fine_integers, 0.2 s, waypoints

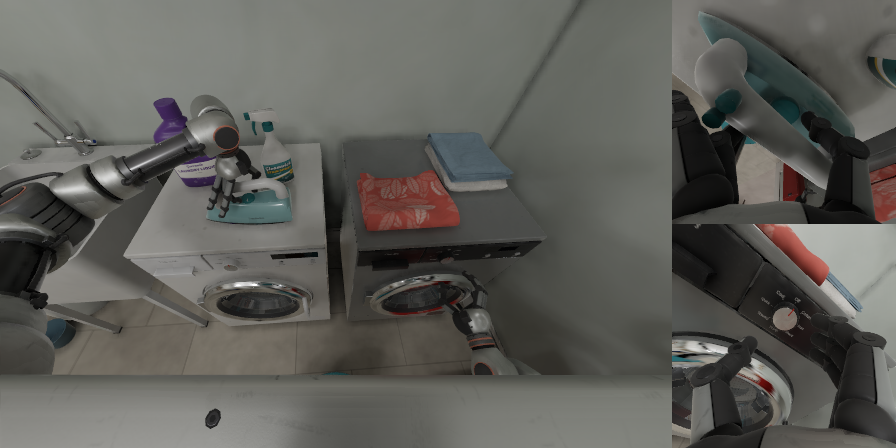R 406 -366 776, 100 7 0, 5 -74 67, 62, tips 0 -41 145, 23 38 146, 0 39 146, -23 38 146. L 616 274 948, 0 0 -100, 78 -63 0, 39, tips 0 29 144, 23 -102 130, 0 -28 147, -23 -97 134. Base. Head 0 52. Camera 125 0 1428, 61 0 -79, 0 -100 0
40557,-36644,77647,17854,7659,18352,6234,0,-4101,14498,2303,3806,14614,0,3903,14646,-2303,3844,14618,61627,27388,94819,28333,13555,-36,3936,0,2938,14439,2303,-10204,12974,0,-2768,14661,-2303,-9667,13430,0,0,0,8,9089

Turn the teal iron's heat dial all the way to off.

40559,-36630,77642,17854,7658,18352,6250,0,-4086,14506,2303,3800,14603,0,3972,14621,-2303,3794,14618,61628,27387,94469,28323,13573,-28,3070,0,2536,14537,2303,-10342,12893,0,-2254,14661,-2303,-10300,12902,-4,18,-1,12,9087
